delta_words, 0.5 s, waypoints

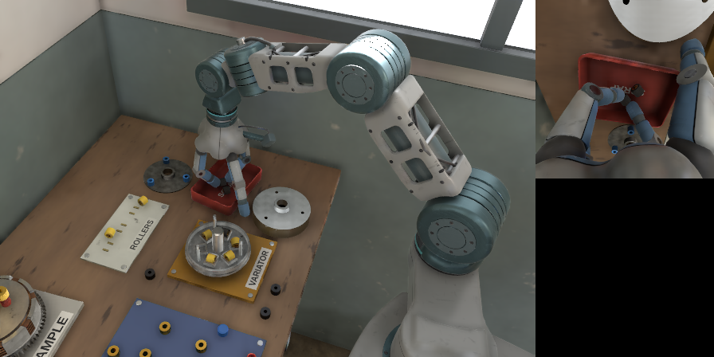R -58 738 771, 0 100 0, -89 0 -46, 12, tips 0 -14 157, 108 0 150, 0 17 156, -109 0 150. Camera 764, 4 69 72, 100 -5 0

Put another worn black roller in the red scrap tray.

R right 0 open 8t500494500i504500498m500503500r496500498
